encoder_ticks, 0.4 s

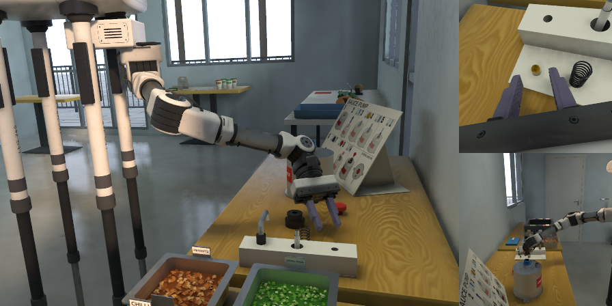R joints 74 79 -109 86 -151 80 107, 740 -438 56, 16 -75 -64, -98 -21 -1, 38. Torso joints 673. Base. Camera 519 -1324 467, -1 97 -25, 100 0 -5
2892,2948,811,3029,328,2960,3269,38,673,0,0,2048

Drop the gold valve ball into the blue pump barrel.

2887,2944,807,3009,327,2944,3265,38,673,0,0,2048
